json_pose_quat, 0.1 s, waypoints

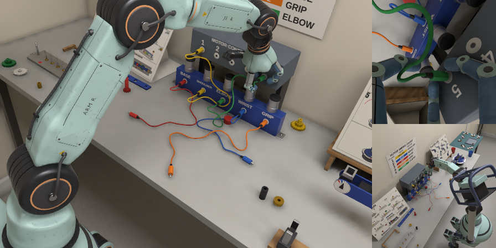R 615 -156 180, 42 -1 -91, 91 -1 42, 39, tips 0 -29 138, 22 13 142, -24 13 142. Base. Camera -253 -500 729, 63 44 -64, 62 -78 8
{"arm": {"position": [0.615, -0.156, 0.180], "rotation": [0.158, 0.695, 0.685, 0.150], "gripper": 0.039, "thumb": [0.000, -0.029, 0.138], "index": [0.022, 0.013, 0.142], "middle": [-0.024, 0.013, 0.142]}, "base": [0.000, 0.000, 0.000]}

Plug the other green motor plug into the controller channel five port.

{"arm": {"position": [0.615, -0.155, 0.180], "rotation": [0.155, 0.699, 0.681, 0.150], "gripper": 0.031, "thumb": [0.000, -0.031, 0.141], "index": [0.017, 0.010, 0.144], "middle": [-0.017, 0.009, 0.144]}, "base": [0.000, 0.001, 0.000]}
